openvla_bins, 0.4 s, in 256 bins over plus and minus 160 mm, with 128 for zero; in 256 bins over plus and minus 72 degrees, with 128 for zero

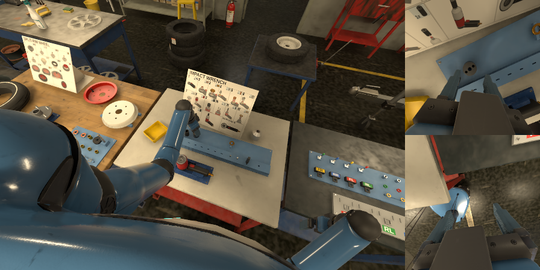R 440 372 655, -1 55 83, 94 29 -18, 94. L -44 -27 970, 18 44 88, 56 69 -46, 55. Base. Camera 1724, 1 -55 -83

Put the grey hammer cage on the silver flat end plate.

128 128 128 128 128 128 255 131 127 142 129 124 120 149 128 128 128
